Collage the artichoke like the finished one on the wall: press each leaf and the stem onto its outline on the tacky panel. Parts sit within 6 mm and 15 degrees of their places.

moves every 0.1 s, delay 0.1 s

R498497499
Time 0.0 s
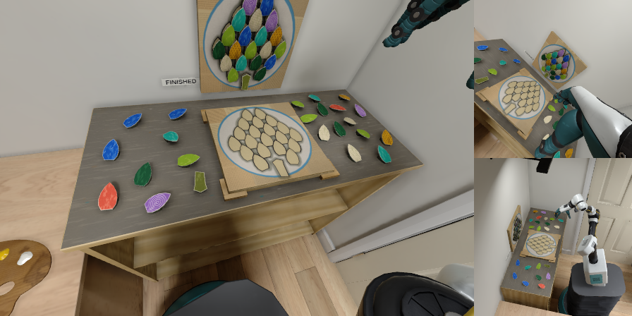C551 R565521314500600500455500589096t515488623i521606624m504606625r487607622l472604602e618532260 E472539

R499495498e500501503
R499492498e500497502
R500486497e501493502
R499482497501500500500e501488502
R499477498e502483502
R498474499e503474495
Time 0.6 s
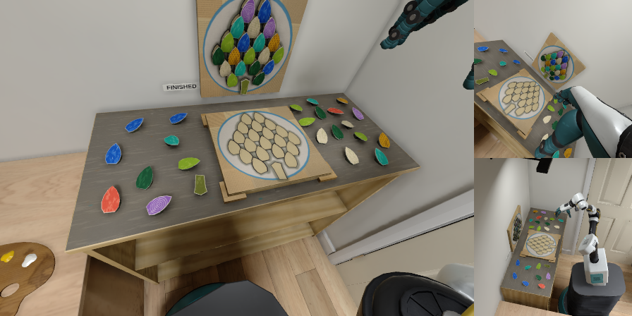C550 R564521316500600501455499589096t515488623i521606624m504606625r487607622l472604602e617532261 E472539

R498469499e504460481
R498466498e504449470
R498466498e502451474
R498469499e502462486
R498473500e502472496
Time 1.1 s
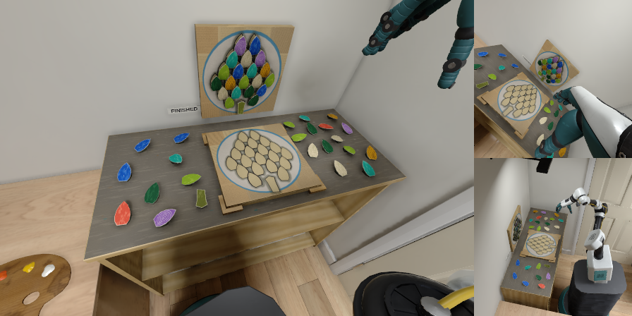C547 R560523323500600501455500589096t515488623i521606624m504606625r487607622l472604602e615524257 E472539

R498474501e502474498
R498474500e502474498
R498473500e502471496
R497474500e502476499
R498474500e502475499
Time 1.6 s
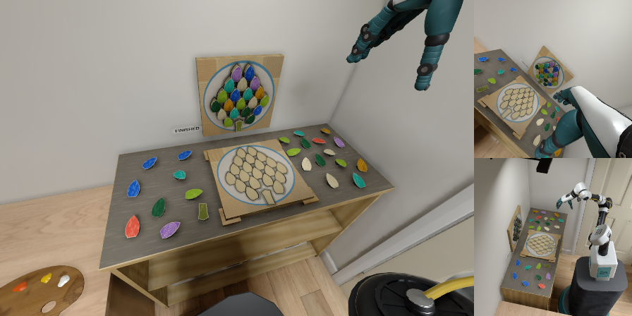C544 R557525329500600500454500589096t515488623i521606624m504606625r487607622l472604602e612522259 E472539

R498473500e501472497
R498474501e501473498
R497473500e501473498
R497474500e501473499
R498474501e501475499
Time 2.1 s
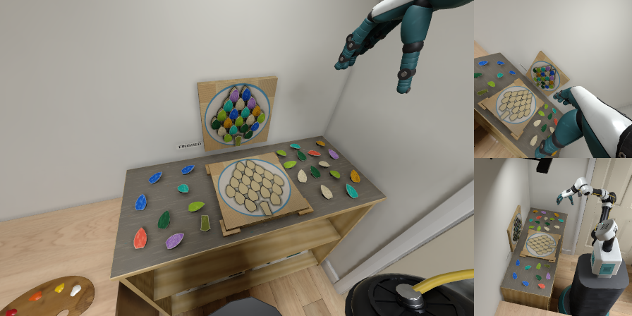C542 R554526334500600501454499589096t515488623i521606624m504606625r487607622l472604602e610520261 E472539

R498475501e501475499
R497476501e501477500
R497475501e501475499
R497475501e501475500
R498475501e501476500
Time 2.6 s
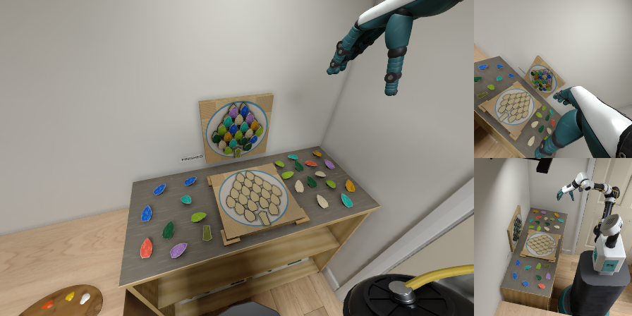C540 R552527338500600501454499589096t515488623i521606624m504606625r487607622l472604602e608517262 E472539

R497477500e502481503
R498477501e502480503
R498477501e502480503
R497478501e502482504
R497478501e502482504
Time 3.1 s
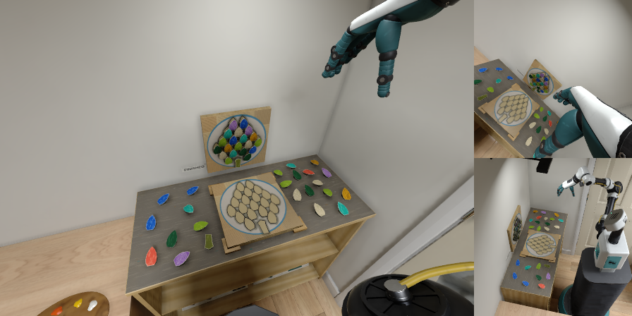C539 R551528340500600500454499589096t515488623i521606624m504606625r487607622l472604602e607517263 E472539

R497478501e501481503
R498478501e501482503
R497479501e502484504
R498481501e504490509
R497485501499500500500e507499515
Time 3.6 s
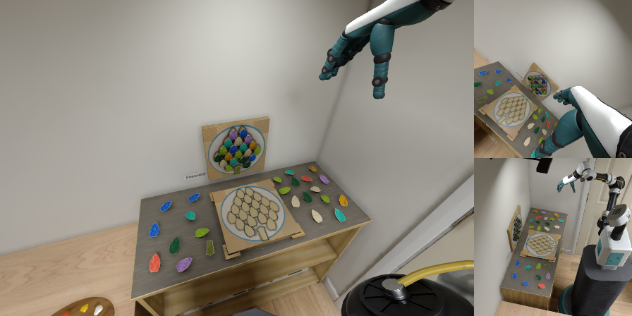C539 R550529342500600501454499589096t515488623i521606624m504606625r487607622l472604602e606517264 E472539

R497489501e506503514
Re503503509
hold
hold
hold
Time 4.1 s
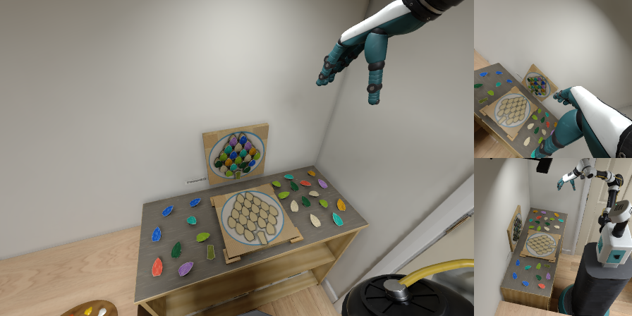C539 R550531342499600500454500589096t515488623i521606624m504606625r487607622l472604602e607522267 E472539

hold
R498497500
B499499502
B498495508
B495488518
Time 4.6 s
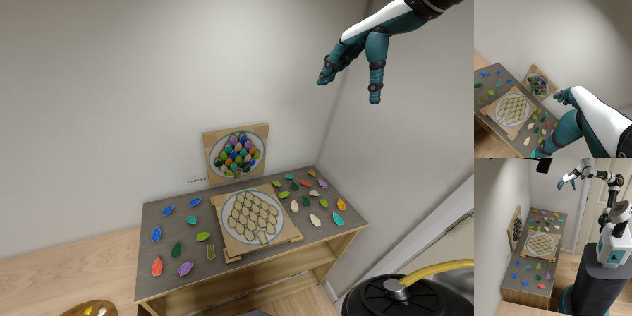C538 R550531342500600500454500589096t515488623i521606624m504606625r487607622l472604602e608522268 E472539

B492481529
R503499502500500500500 B490475538
B488470545
B487467550
R497498499 B486466552
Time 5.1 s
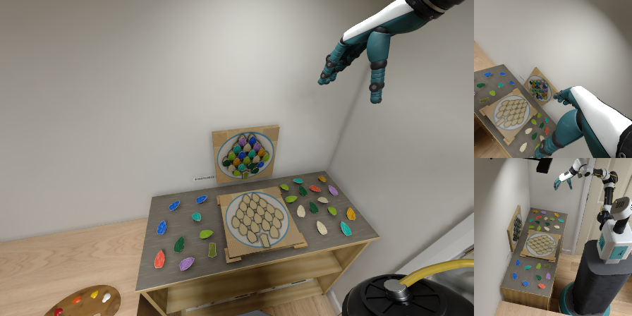C538 R551531342500600500454500589096t515488623i521606624m504606625r487607622l472604602e609523271 E472539

B486465553
B487466552
B488469548
B489474541
B491478533
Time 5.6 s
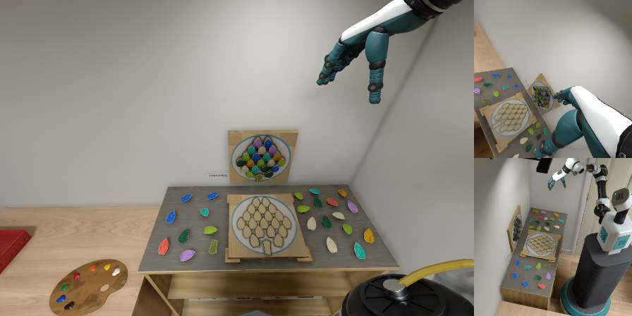C538 R550531342500600500454500589096t515488623i521606624m504606625r487607622l472604602e607521268 E472539

B494484524
B497491514
hold
hold
hold
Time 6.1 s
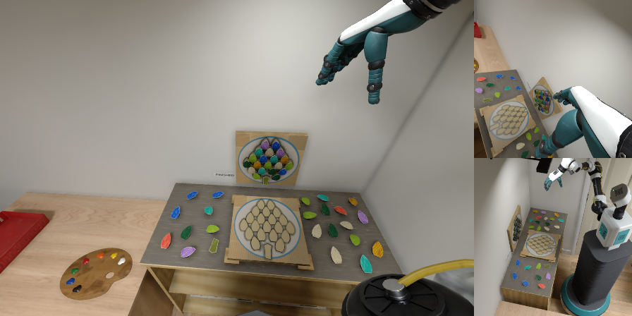C539 R549531341500600500454500589096t515488623i521606624m504606625r487607622l472604602e606520266 E472539

hold
hold
hold
hold
hold
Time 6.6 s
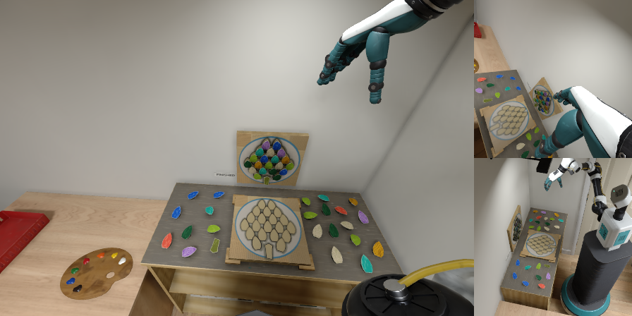C539 R550531342500600500454500589096t515488623i521606624m504606625r487607622l472604602e607521267 E472539

hold
hold
hold
E494506
E476525
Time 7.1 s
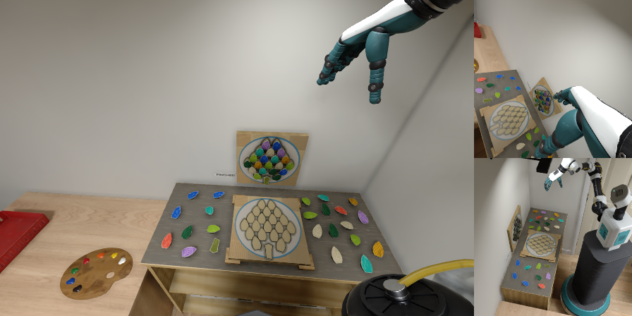C539 R550531342500600500454500589096t515488623i521606624m504606625r487607622l472604602e607521267 E472539

E456546
E448556
E459543
hold
hold
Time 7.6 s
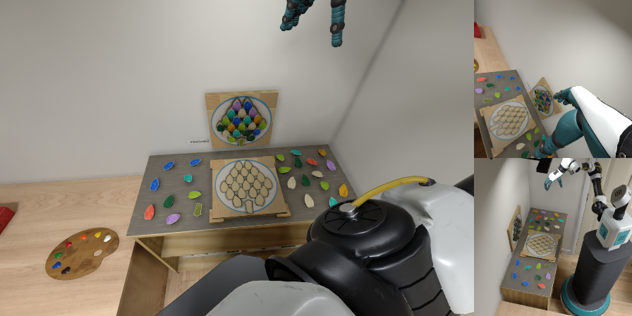C551 R526526353500600500437500578096t515488623i521606624m504606625r487607622l472604602e597516291 E461551

hold
hold
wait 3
Ri499500500m500495500r500499500
Ri497500500m500471496r500482501l500495503
Ri495500500m501447477r501452490l503467506
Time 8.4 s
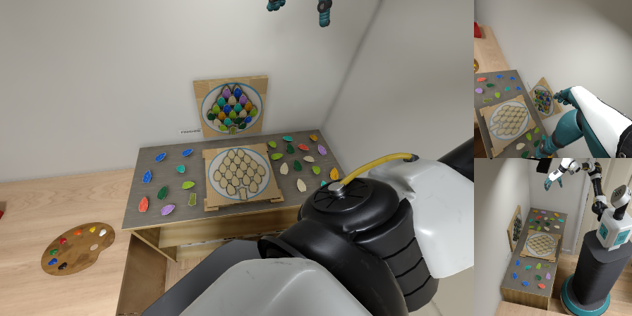C552 R524526354500600500436500577096t515488623i520606624m504597625r487602622l472603603e596516293 E460552

Ri495500500m502447460r502438461l507440489
Rm502469455r502456449l507443460
Rm501489471r501482461l502470455
Rm500499489r501498481l500496471
Rm500499497l501501489
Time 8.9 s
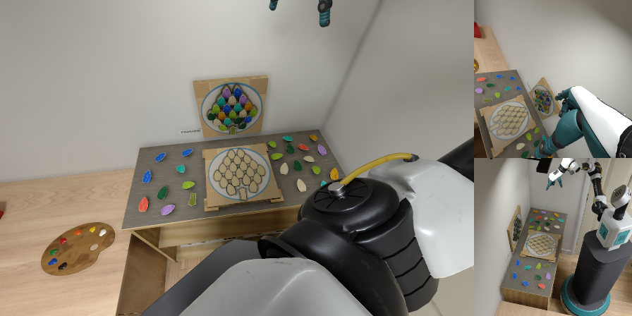C552 R524526354500600500436500577072t515488623i515605624m506544576r490540571l478539564e596516293 E460552

Rr500500495l501500495
hold
R496500502
R493504505
R489510509499499500500
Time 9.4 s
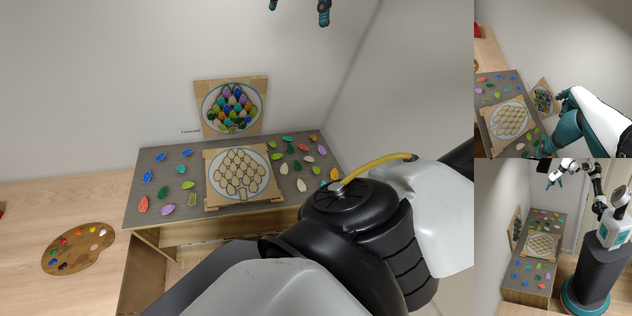C552 R523526354500600500436500577071t515488623i515605624m506543575r490540566l479539560e595517294 E460552

R485516513498499500500
R481523517497499500500
R477530519497499500500
R473537520497499501500
R470543520497499501500
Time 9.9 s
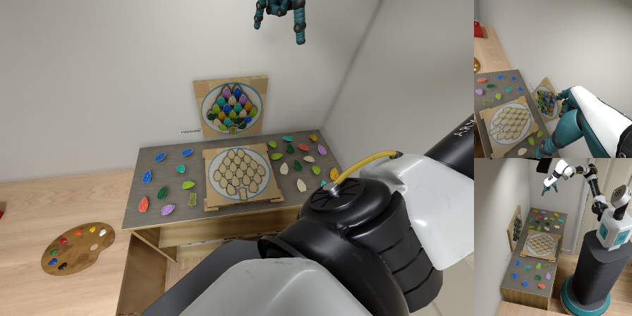C552 R515539362499600495434503575071t515488623i515605624m506543575r490540566l479539560e592523305 E460552

R468551520496499502500
R467557517495499503500
R466563512494499504500e487549529
R466567508494500504500e489547520
R468571502494500505500e488550517
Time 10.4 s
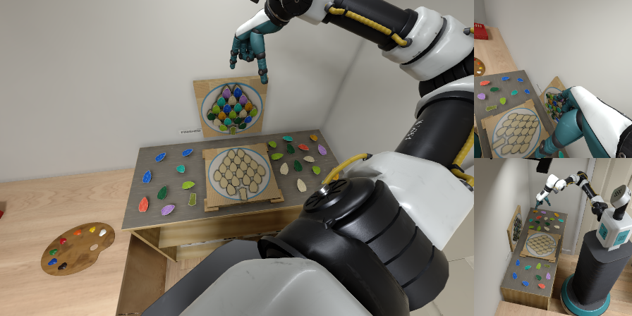C552 R500568369494599486433507574071t515488623i515605624m506543575r490540566l479539560e587542318 E460552

R471572497495501505500e488559511
R478569496e491563504
R487562498502502501500
R493558498505502498500
R497555496506503497500
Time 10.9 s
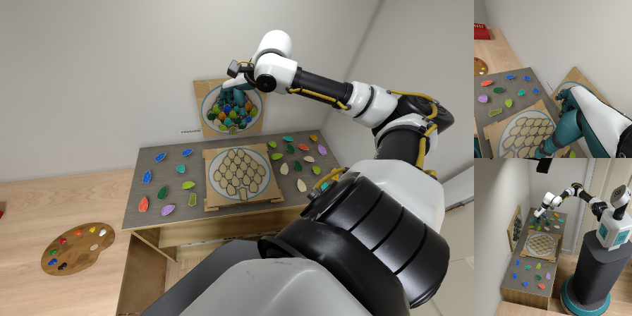C552 R492601368490598484434506575071t515488623i515605624m506543575r490540566l479539560e583570319 E460552

R499552493505504498500
R503548490505505497500
R505544488505505497500
R506540486505506497500
R507536485505506497500
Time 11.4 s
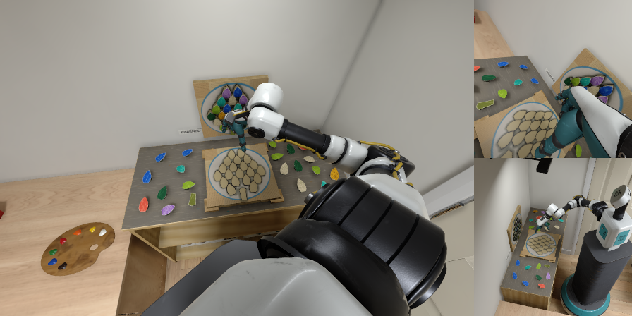C552 R494625364493599492441502580071t515488623i515605624m506543575r490540566l479539560e579595307 E460552

R509531484504506497500
R509527485503506496500
R509522486503506497500
R508519487503506497500
R508514489502505497500
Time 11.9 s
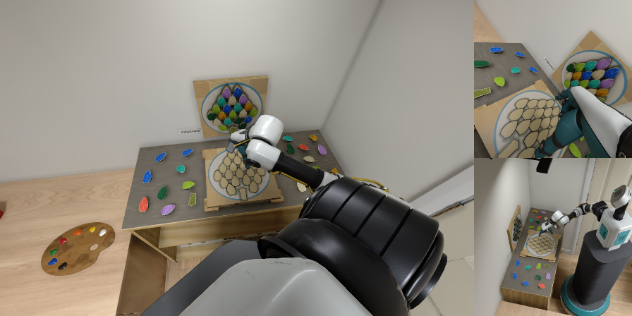C552 R499638357498600498449500586071t515488623i515605624m506543575r490540566l479539560e577608292 E460552

R506511491501504498500
R504507493501502498500
R502504496501501499500
hold
hold
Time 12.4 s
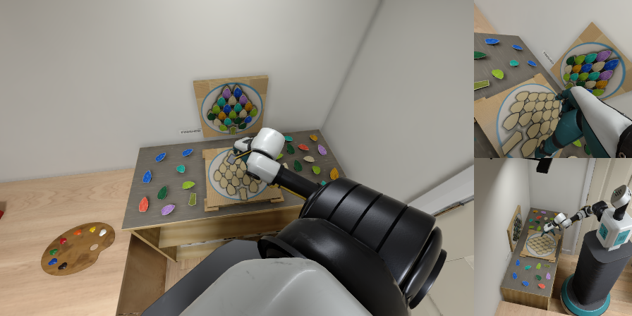C552 R502642355500600500453500588071t515488623i515605624m506543575r490540566l479539559e576611286 E460552

hold
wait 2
R497498499
R496498499
hold
hold
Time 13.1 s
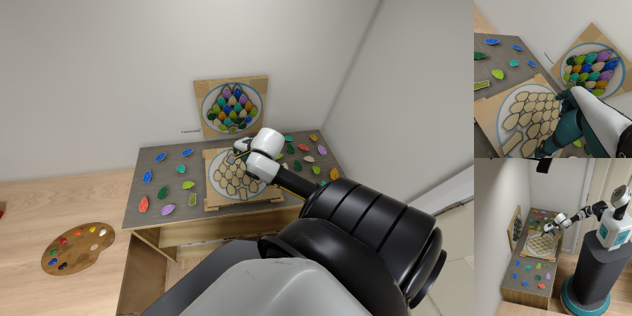C552 R501641354500600500452500588071t515488623i515605624m506543575r490540566l479539559e575612286 E460552

hold
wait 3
R498499500500501500500t500501501i500498501
R494504504500505500500t500512502i500483502
R489510509500510500500t500512501
R481518515500516500500t500513501i500487500
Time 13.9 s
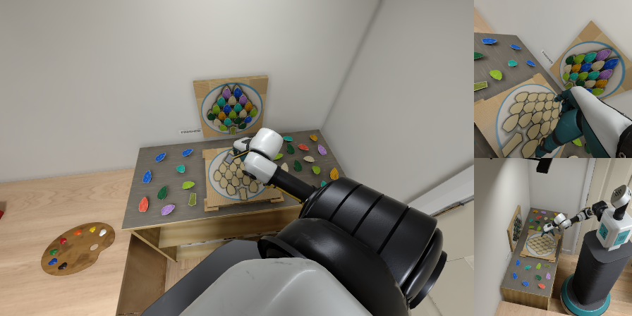C552 R499643356499600500458500591057t515495624i515591626m506543575r490540566l479539559e567619283 E460552

R476524519500521499500i500491499
R473528521500525499500i500496500
R469533525500529499500t500503498i500495500
R468534527500530499500t500507499i500496500
R472528522500525499500t500502500i500499500
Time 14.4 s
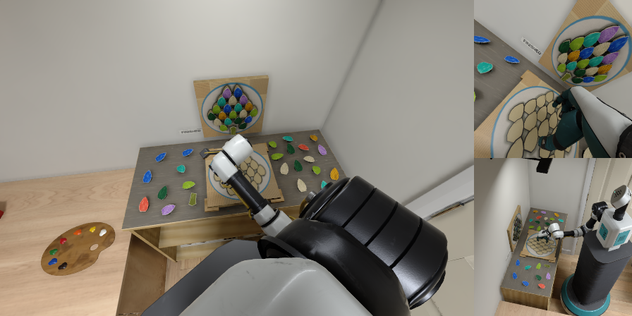C552 R487658367500600499499501600041t515506624i515582625m506543575r490540566l479539559e528631277 E460552

R482518515501517499500t500509500i501489499m500500498r500501499l500500499
R492508507t500504500i500499500m500501500r500501500l501500500
R498502502501503500500t500503500
Rt500501500m500500501r500500501l500500501
hold
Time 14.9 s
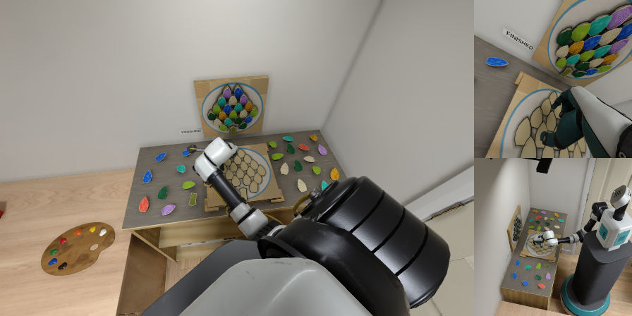C552 R482663371500600499514501599034t515512625i515580625m506544574r490540566l479539560e519630279 E460552

hold
hold
hold
R501499499
hold
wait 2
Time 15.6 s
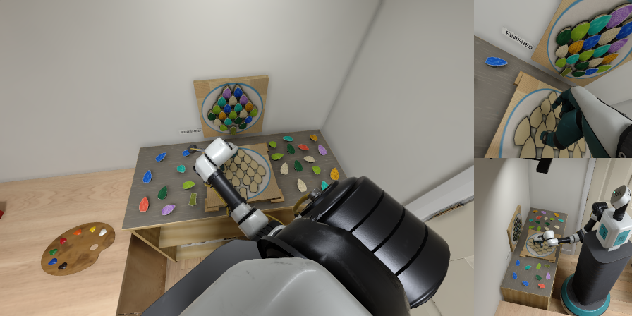C552 R483663371500600499514501599034t515513625i515580625m506544575r490540566l478539560e519630279 E460552

B500500501
B497501508
B493502521
B489503536
B485503549
B481504560
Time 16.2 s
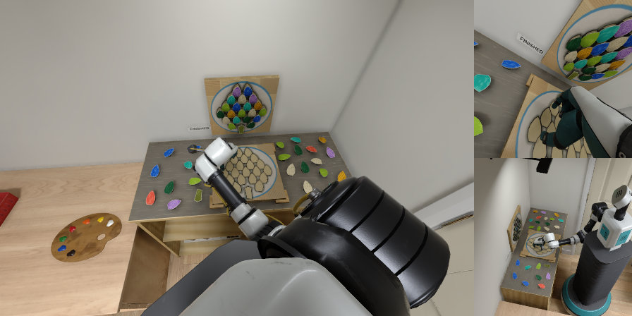C552 R483663371500600499514501599034t515513625i515580625m506544575r490540566l478539560e520630278 E460552

B479505568
B477505574
B476505577
B476505576
B478505571
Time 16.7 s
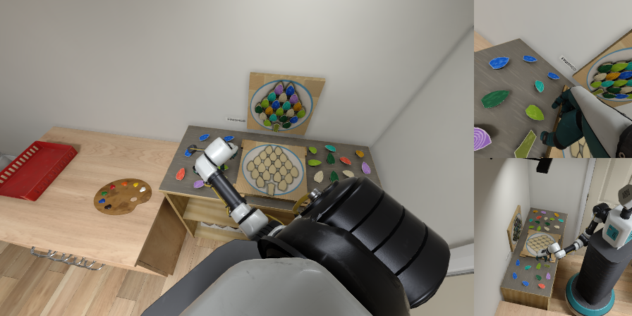C552 R483663371500600499514501599034t515513625i515580625m506544575r490540566l478539560e520630279 E460552

B480504565
B483504556
B486503545
B491502530
B495501515
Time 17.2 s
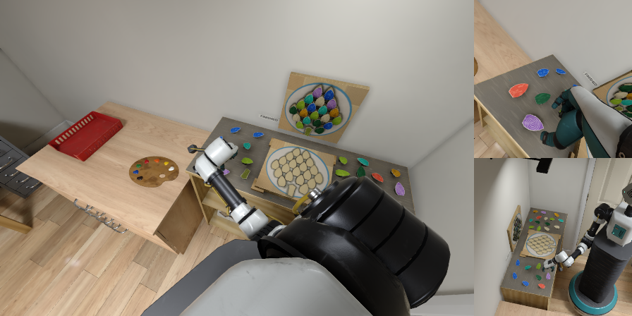C552 R483663371500600500514500599034t515513625i515580625m506544575r490540566l478539560e519630280 E460552

hold
hold
hold
hold
hold
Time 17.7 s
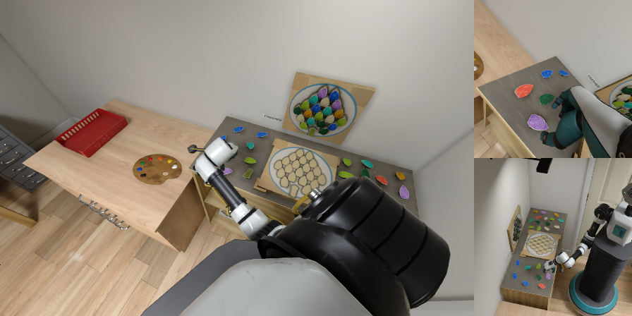C552 R483663371500600499514501599034t515513625i515580625m506544575r490540566l478539560e520630279 E460552

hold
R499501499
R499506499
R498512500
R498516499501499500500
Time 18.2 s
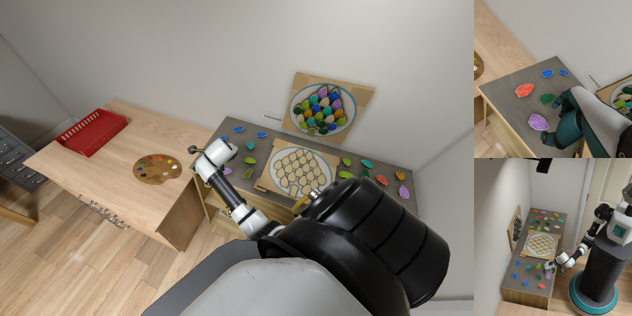C552 R483666371500600499514501599034t515513625i515580625m506544575r490540566l478539560e519630278 E460552

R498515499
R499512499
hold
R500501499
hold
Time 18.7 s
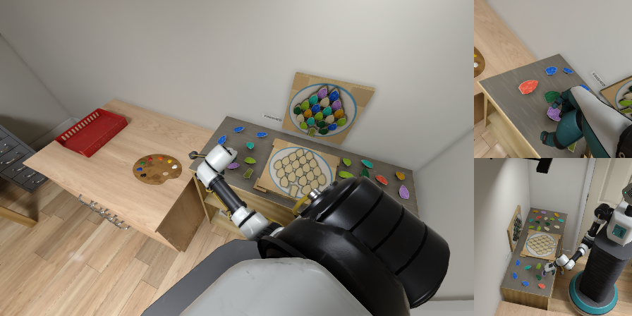C552 R482671371500600500513500599034t515513625i515580625m506544575r490540566l478539560e520631277 E460552

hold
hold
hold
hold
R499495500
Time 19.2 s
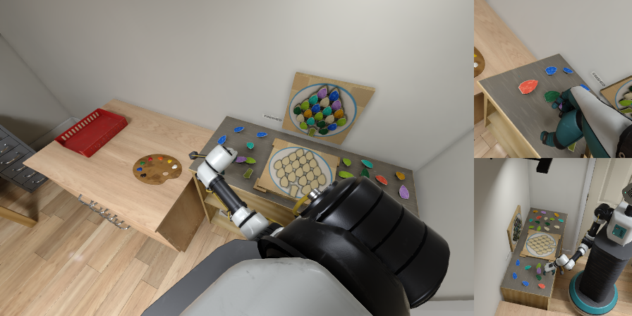C552 R482671371500600500513500599034t515513625i515580625m506544575r490540566l478539560e520631277 E460552

R500492501
R505487505
R513486512500499500500
R525490524500498500500
R535497535500497500500
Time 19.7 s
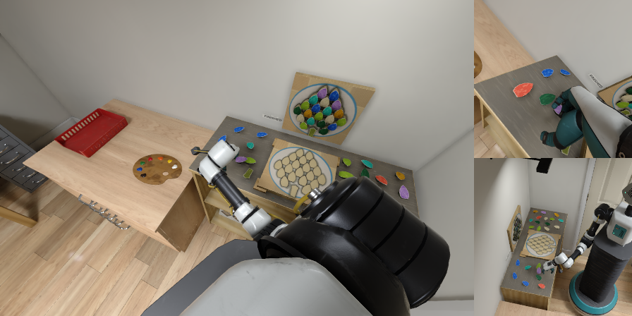C552 R487667376500600500512500599034t515513625i515580625m506544575r490540566l478539560e525630283 E460552

R538505537500497500500
R534511532500497500500
R521512520
R510509510
R502504502
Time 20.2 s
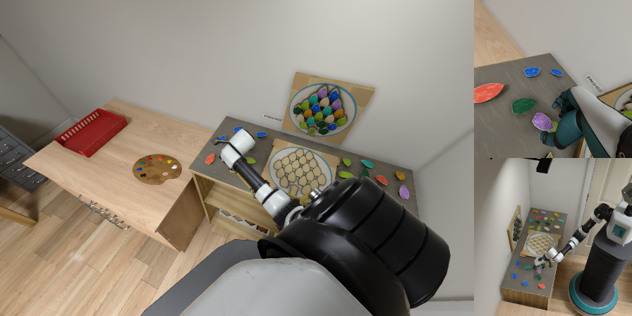C552 R500672389500600500508500600034t515513625i515580625m506544575r490540566l478539560e535626292 E460552

hold
hold
R500499499
R499501499500502500500
R498503498500504500500
